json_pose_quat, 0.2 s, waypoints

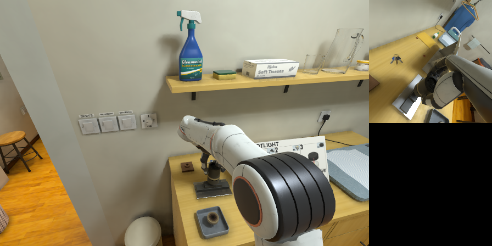R 651 160 1023, -1 -1 -100, 52 -86 0, 59, tips 22 26 177, 34 106 178, 9 106 177, -14 61 79, -31 59 72. Base. Camera 31 176 1599, 86 18 -48, 20 -98 0
{"arm": {"position": [0.651, 0.160, 1.023], "rotation": [0.001, 0.964, 0.267, -0.007], "gripper": 0.059, "thumb": [0.022, 0.026, 0.177], "index": [0.034, 0.106, 0.178], "middle": [0.009, 0.106, 0.177], "ring": [-0.014, 0.061, 0.079], "little": [-0.031, 0.059, 0.072]}, "base": [0.000, 0.000, 0.000]}

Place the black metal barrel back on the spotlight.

{"arm": {"position": [0.652, 0.161, 1.025], "rotation": [0.003, 0.889, 0.458, -0.003], "gripper": 0.067, "thumb": [0.021, 0.022, 0.177], "index": [0.034, 0.110, 0.178], "middle": [0.009, 0.109, 0.177], "ring": [-0.014, 0.058, 0.088], "little": [-0.030, 0.056, 0.079]}}
